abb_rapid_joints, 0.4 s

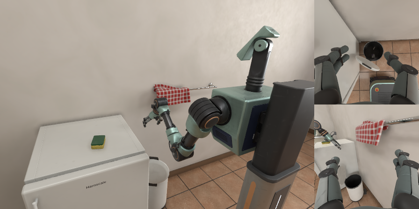R joints 10 46 81 133 -61 4, 586 -333 938, 58 82 1, 82 -58 0, 126, tips 0 -75 146, 12 74 147, -12 74 147. L joints 22 -5 109 -5 -100 83, 599 217 855, 51 1 -86, -8 -100 -6, 84, tips 0 51 146, 12 -50 147, -12 -50 147. Torso joints 607. Camera -395 687 1419, 83 -43 -35, -44 -90 4
T_ROB_R: MoveAbsJ [9.7,45.7,81.1,133.5,-61.3,3.5], vmax, fine, tool0;
T_ROB_R: g_MoveTo 126.1;
T_ROB_R: Set_thumb [0.0,-74.9,145.6];
T_ROB_R: Set_index [11.5,73.7,146.7];
T_ROB_R: Set_middle [-11.5,73.7,146.7];
T_ROB_L: MoveAbsJ [22.3,-4.9,108.8,-5.4,-100.1,82.7], vmax, fine, tool0;
T_ROB_L: g_MoveTo 84.3;
T_ROB_L: Set_thumb [0.0,51.3,145.9];
T_ROB_L: Set_index [11.5,-49.9,146.7];
T_ROB_L: Set_middle [-11.5,-50.4,147.0];
Set_torso [607.2];

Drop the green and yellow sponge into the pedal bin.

T_ROB_R: MoveAbsJ [9.7,45.7,81.2,133.4,-61.2,3.6], vmax, fine, tool0;
T_ROB_R: Set_index [11.5,73.6,146.8];
T_ROB_R: Set_middle [-11.5,73.6,146.8];
T_ROB_L: MoveAbsJ [18.5,11.6,127.3,12.1,-100.0,89.2], vmax, fine, tool0;
T_ROB_L: g_MoveTo 85.1;
T_ROB_L: Set_thumb [0.0,51.5,145.8];
T_ROB_L: Set_index [11.5,-50.2,146.7];
T_ROB_L: Set_middle [-11.5,-51.3,147.0];
